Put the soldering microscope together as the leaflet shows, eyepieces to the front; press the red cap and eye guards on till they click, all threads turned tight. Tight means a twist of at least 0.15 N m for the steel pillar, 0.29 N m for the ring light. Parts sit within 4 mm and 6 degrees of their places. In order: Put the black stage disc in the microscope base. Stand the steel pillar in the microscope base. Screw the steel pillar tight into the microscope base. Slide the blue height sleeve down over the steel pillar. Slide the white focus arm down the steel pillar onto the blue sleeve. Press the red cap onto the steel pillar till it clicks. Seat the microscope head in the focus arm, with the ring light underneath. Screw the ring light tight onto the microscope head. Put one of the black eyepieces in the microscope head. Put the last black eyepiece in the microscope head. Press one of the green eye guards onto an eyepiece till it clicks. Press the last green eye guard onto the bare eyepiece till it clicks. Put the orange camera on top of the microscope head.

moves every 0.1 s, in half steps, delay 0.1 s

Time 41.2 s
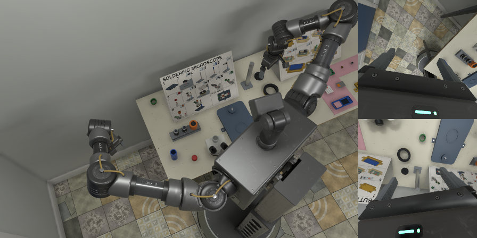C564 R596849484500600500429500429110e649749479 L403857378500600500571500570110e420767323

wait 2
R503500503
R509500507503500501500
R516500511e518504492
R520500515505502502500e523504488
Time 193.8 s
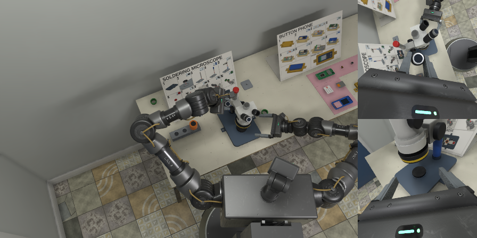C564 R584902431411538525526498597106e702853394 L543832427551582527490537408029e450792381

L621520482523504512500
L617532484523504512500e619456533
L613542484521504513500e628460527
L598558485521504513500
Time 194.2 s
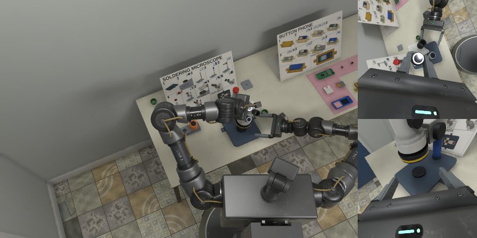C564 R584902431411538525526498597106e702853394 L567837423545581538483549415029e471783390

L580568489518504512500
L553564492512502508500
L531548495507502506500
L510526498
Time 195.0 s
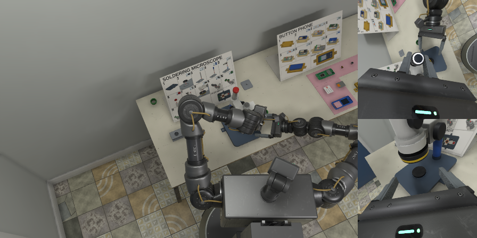C564 R584902431411538525526498597106e702853394 L582852421539579547477558422029e497781396

hold
L497502503
L493502505
L494506507
L494506507
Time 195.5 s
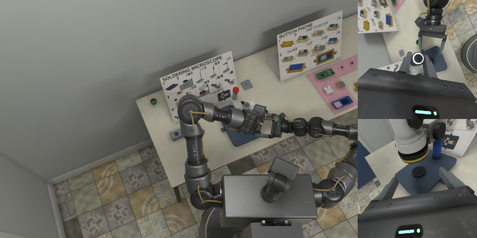C564 R584902431411538525526498597106e702853394 L582852422539579547477558422029e497781397

L497508508
L497508508
L496508506
L496508506
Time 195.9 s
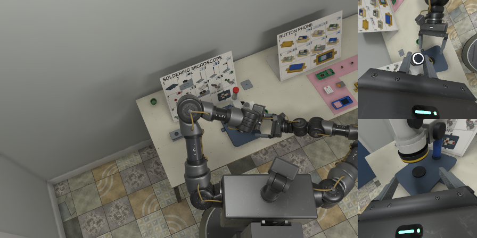C564 R584902431411538525526498597106e702853394 L581854423539579547477557421029e496783398

L496508506
L497508508
L497508508
L496508506
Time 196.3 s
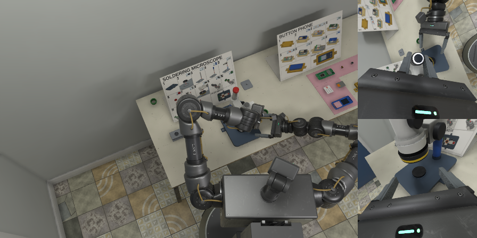C564 R584902431411538525526498597106e702853394 L581856425539579547477557421029e495784399

L498506505
L498506505
L498508505
L496508506
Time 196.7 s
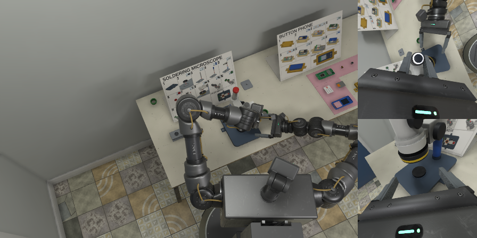C564 R584902431411538525526498597106e702853394 L580857426539579547477557422029e495786400

hold
L500500500
L500500500
hold
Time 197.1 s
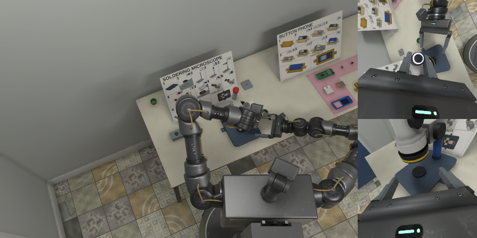C564 R584902431411538525526498596106e702853394 L580857426539579547477558422029e494786401

hold
hold
hold
L500500500500500500512
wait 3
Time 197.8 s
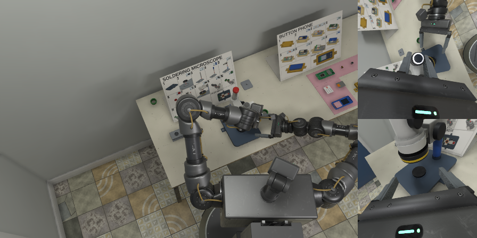C564 R584902431411538525526498597106e702853394 L580857426539579547477557421036e495786400

hold
hold
R510504513498500490460 L488480488
R519512529493500479460 L480460478
R532516547488500464460 L470440472501502502500
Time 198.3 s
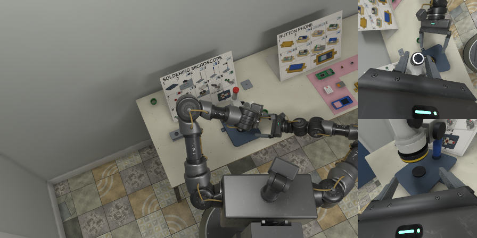C564 R585902432412540525526498597106e702852394 L580857426539580546477557421041e494786400

R543522560486500452460 L462432473502504504518
R557526576483502442473 L452418490504512509500
R565528583482502438500 L439412511506520515500
R559524579483502440500e408416549 L416418532509530520500e418486453
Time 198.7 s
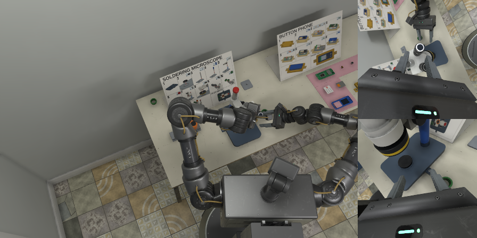C564 R593906443428566520526499597059e695838401 L572843421538580546472558423045e485779392

R551520567484502448500e407432543 L391434545513534525500e410500454
R538512547490502461500e422452532 L374454555514538527500e408514459
R527508532492502473500 L370470557514538527500e413522466
R513504516 L371482559513538525500e423526468
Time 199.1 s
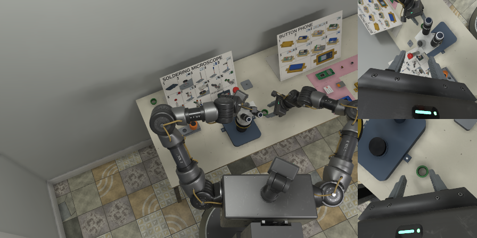C564 R603910457455588512527500596060e678825409 L552830429536582544448557437059e468779383

R507504506499500494500 L369490559513536525500e431526471
L368496558511536526500e443526475
L368498558511536526500e453522477
L366502558510536524500e466508471
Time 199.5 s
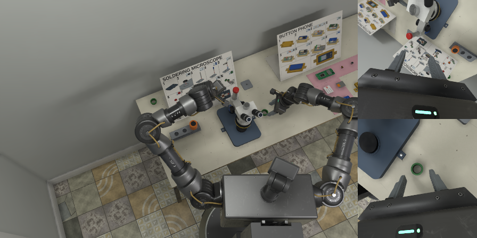C564 R606911459461591511527500596060e674823410 L526827441533585542425551457059e454784377

L367502560510536524500e477500473
L367500560510536524500e488496481
R500500500 L367500560510538524500e498500496
L367502560510538524500e509496507
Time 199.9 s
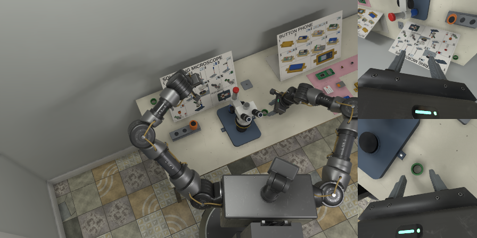C564 R605911459461591511527500596060e674823410 L500827452530587540410540481059e449785372

L367506560510538524500
L369516559510538524500
L374532557510536522500
L380556555508534523500
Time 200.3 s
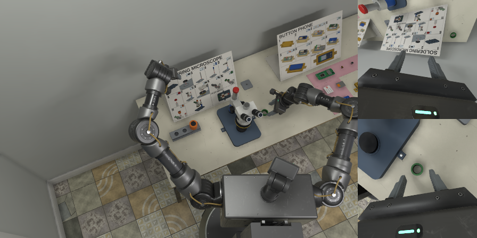C564 R605911459461591511527500596060e674823410 L473828464528588538404526508059e452785376

L389576551507534521500e520550566
L407600543506530519500e501570563
L426618536505526515500e484578548
L446630526504520514500e465584530
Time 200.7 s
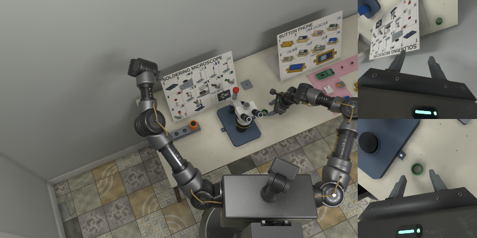C564 R605911459461591511527500596060e674823410 L451843473524590536406513531059e455793388

L460636518504516509500e457588521
L472640510503512507500e450588506
L479642507502510505500
L484642507502508505500
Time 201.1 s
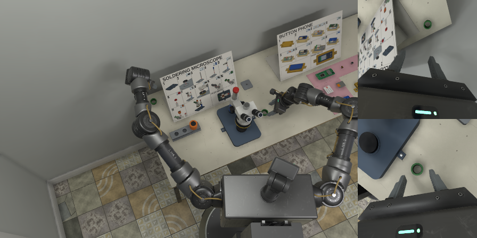C564 R605911459461591511527500596060e674823410 L442870477522591535410506543059e448810392

L485640506502508505500
L487628506502508504500
L489614505502508504500
L491586504502506504500
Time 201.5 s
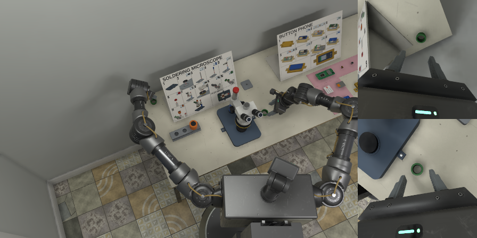C564 R605911459461591511527500596060e674823410 L438897478521591535412502548059e442826393

L493560503
L496530502
hold
hold
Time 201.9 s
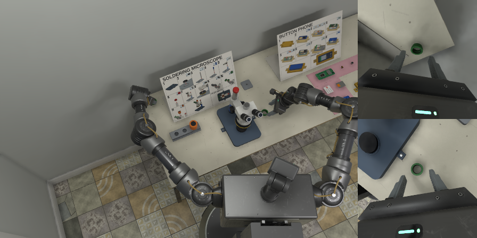C564 R605911459461591511527500596060e674823410 L437911479521592534414501550059e442834395

hold
hold
hold
L505514507500502500500
L510530513
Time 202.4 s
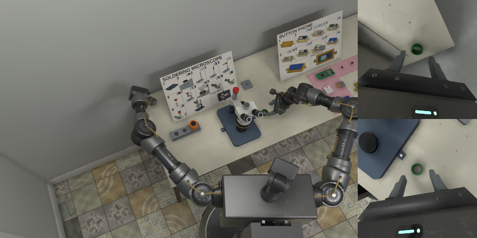C564 R605911459461591511527500596060e674823410 L437911479521591535414501550059e442834395

L513542516
L512544517503500501500
L511538515
L507530512
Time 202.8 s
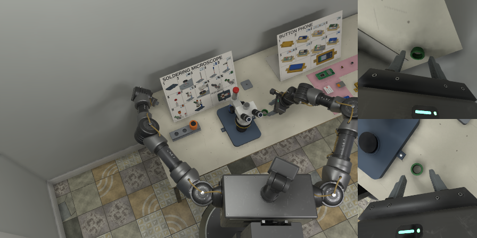C564 R605911459461591511527500596060e674823410 L439919482521591535414500551059e445839398

L505518507
hold
hold
L500498500500500500466
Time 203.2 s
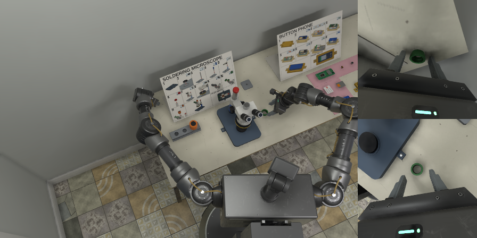C564 R605911459461591511527500596060e674823410 L440922484521591535414500551059e447842400

hold
hold
hold
hold
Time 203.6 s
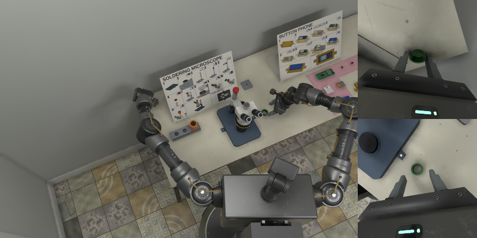C564 R605911459461591511527500596060e674823410 L440922484521591535414500551038e447842400

hold
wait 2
L499476498
L499450498
L497426493
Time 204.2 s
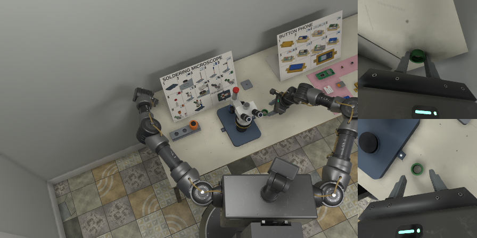C564 R605911459461591511527500596060e674823410 L440921484521591535414500551037e447841399

L494414487
L488400477
L485388470
L481382462
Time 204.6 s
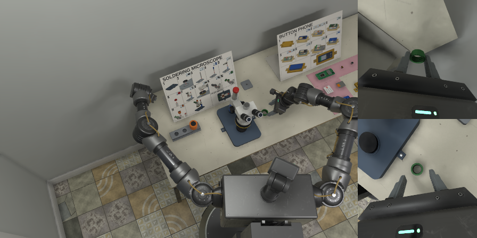C564 R605911459461591511527500596060e674823410 L439904481521591536414499551037e444830396

L490382461500502500500e486440467
L503382457501504502500e483442462
L520388452502508504500e482438453
L547400449502514505500
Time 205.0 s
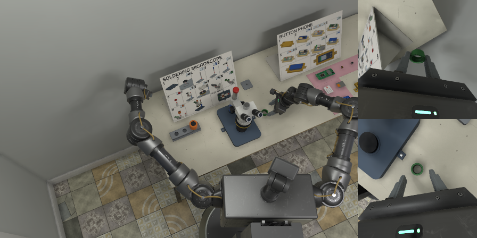C564 R605911459461591511527500596060e674823410 L437881474521591536415499552037e440818388

L570416445503518507500
L591434449506520508500e480462450
L606454452507522510500
L615468454507524510500
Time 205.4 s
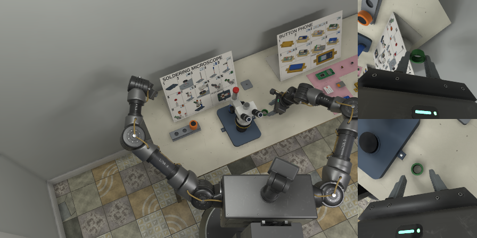C564 R605911459461591511527500596060e674823410 L449864464520591537421493561037e435808377

L619476457507524510500
L619478459507524510500
L621478456507526510500
L620476454507526510500e525464507
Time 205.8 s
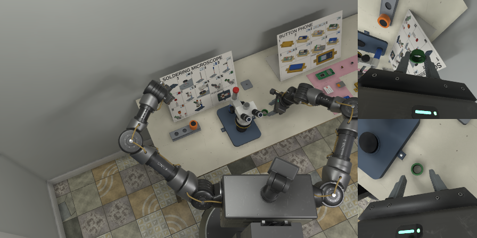C564 R605911459461591511527500596060e674823410 L471858455518590538432483571037e434804373

L617476453507526512500
L618476451506528515500
L616474451506530515500
L614474450508532514500
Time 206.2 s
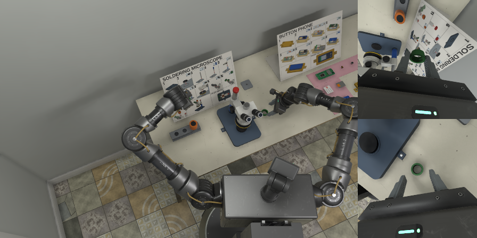C564 R605911459461591511527500596060e674823410 L494853446517590540448474581037e440797374

L615472448508534514500e558446512
L613470444509534516500e568440510
L610468443508534518500e576438508
L609470444508534518500e581440506
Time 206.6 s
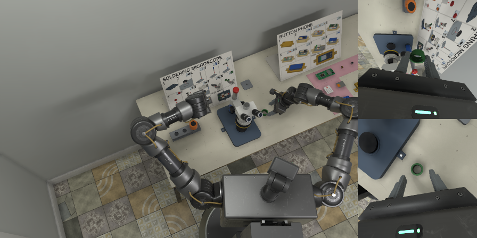C564 R605911459461591511527500596060e674823410 L517848436516589542470464588037e452786377

L609470444508536518500
L607470445510536518500
L609470444509536520500
L609480444510538522500
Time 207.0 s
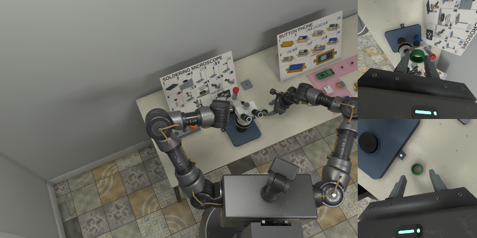C564 R605911459461591511527500596060e674823410 L538842424515589544497456590037e469774378

L610492448510540524500e612456491
L600520459510542524500e608470499
L585542470510542524500
L555552485508532518500
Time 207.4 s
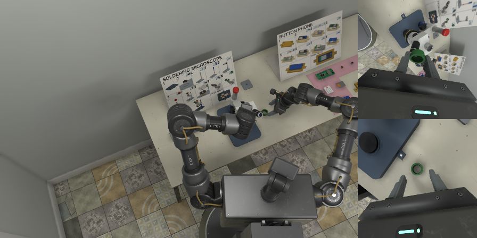C564 R605911459461591511527500596060e674823410 L560840414512588546529452583037e491766377

L527546497505520511500
L506528504502510504500
hold
L497500499
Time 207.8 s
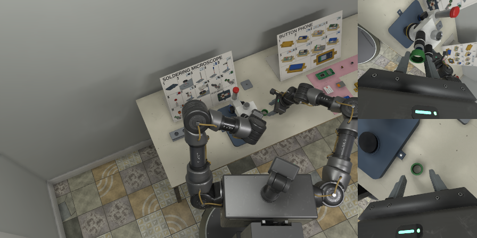C564 R605911459461591511527500596060e674823410 L568849413512587548546453575037e502767381

hold
hold
hold
hold
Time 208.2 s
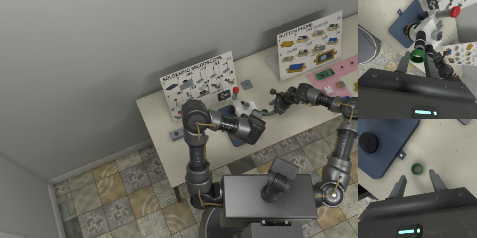C564 R605911459461591511527500596060e674823410 L567849413512587548546453575037e501767381

hold
L500500504498500501500
L500502509
L498506510
L498508510
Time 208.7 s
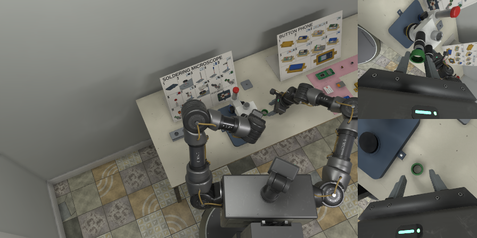C564 R605911459461591511527500596060e674823410 L567850413512588547547453575037e501767382

L497508508
L497508508
L498508505
L498508505
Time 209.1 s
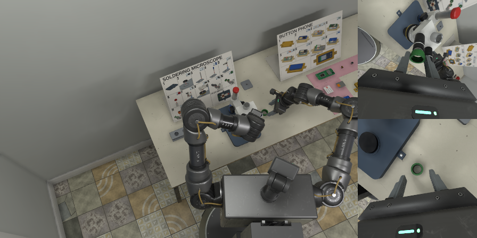C564 R605911459461591511527500596060e674823410 L567851415512588547547453575037e501769383

L496508506
L496508506
L498506505
L500500500
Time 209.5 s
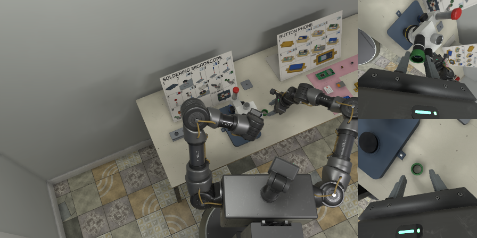C564 R605911459461591511527500596060e674823410 L566853416512587547547453575037e501769385

hold
hold
hold
hold
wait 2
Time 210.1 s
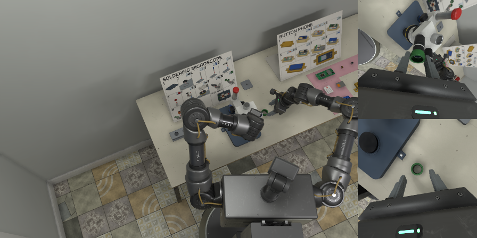C564 R605911459461591511527500596060e674823410 L566853416512588547547453575037e501769385

L498504505
L497508508
L496512511
L495514513
L494518516
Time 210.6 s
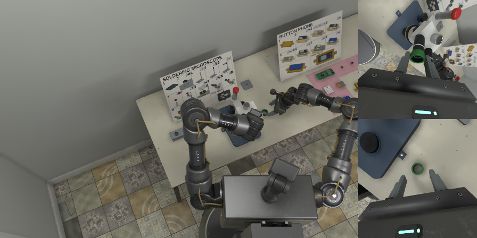C564 R605910458461591512527499596060e674823410 L566853416512587547547453575037e501770385

L493522518
L498502505500500500500
L500502504498498501500
hold
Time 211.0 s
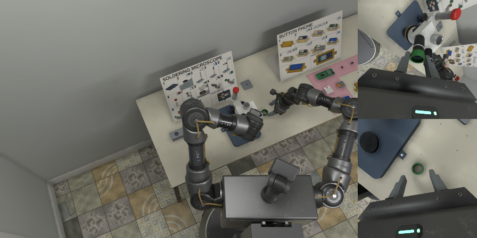C564 R605911459461591511527499596060e674823410 L566853417512587547547453575037e500770385

L499504503
L499504503
hold
L499500503
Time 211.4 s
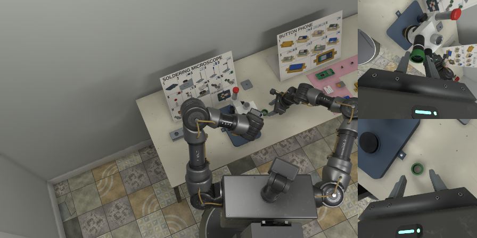C564 R605911459461591511527499596060e674823410 L566853417512587547546453575037e501770385

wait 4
L500500500
hold
hold
hold
R494516501 L500500500500500500513
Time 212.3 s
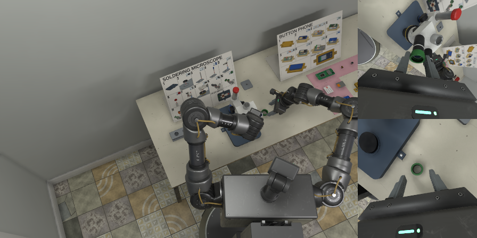C564 R605911459461591511527500596060e674823410 L566853417512588547546453575037e501770385

R487532501
R482544504
R483544505
R484540503
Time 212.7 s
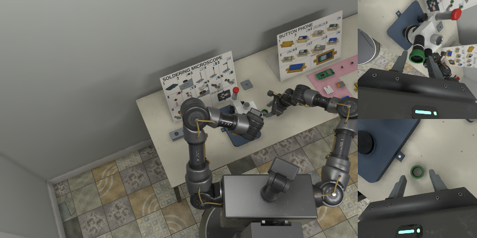C564 R603917459461591511527500596060e672826412 L566853417512588547546453575050e501770385

R486530502
R492518501
hold
hold
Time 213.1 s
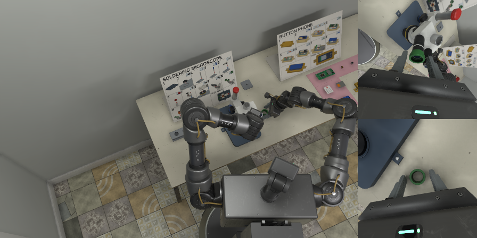C564 R601922460461591511527500596060e669831414 L566853417512588547546453575050e501770385

R500500500498500501466
hold
hold
hold
